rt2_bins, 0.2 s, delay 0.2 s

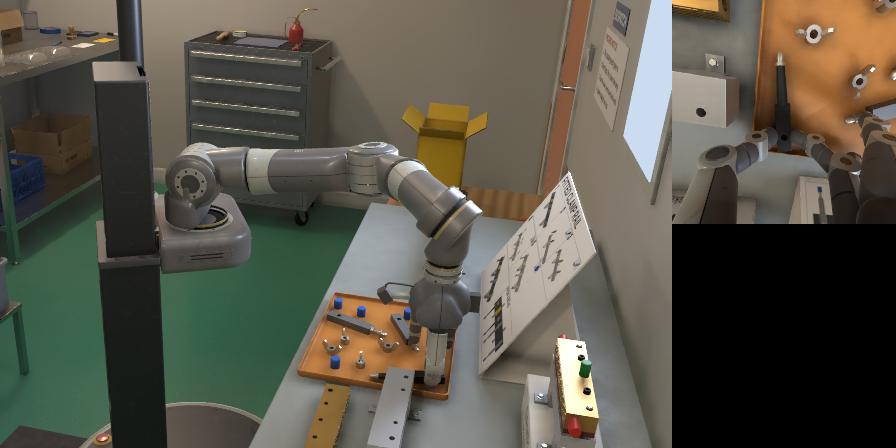R 369 -585 30, 0 0 -100, 41 91 0, 15, tips 0 -20 176, 30 104 172, 0 18 178, -30 100 174. Base. Camera -148 -1534 730, 30 87 -38, 95 -31 5

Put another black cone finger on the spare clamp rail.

0 134 135 127 128 128 128 254 128 128 128 128 125 129 128 128 128 128 127 128 128 128 128
